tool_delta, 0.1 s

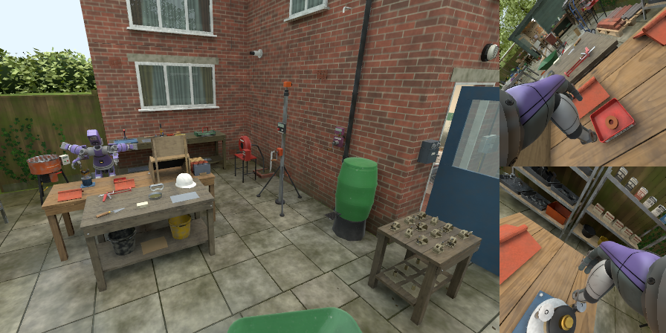R -2159 1079 2873, 0 100 0, -89 0 -45, 44, tips 14 17 124, 24 76 125, 6 77 125, -10 42 60. L -1780 1094 3088, 9 100 1, -43 3 90, 49, tips 15 -3 124, 15 -90 125, 6 -44 74, -10 -40 66. Base. Camera 2097, 0 34 94, 100 -1 0

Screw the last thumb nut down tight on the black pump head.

R480544502500500469527t501486500i500515500m500514500r500499505 L500500500500500500500t500500500i500500500m500500500r500500500 B500500500
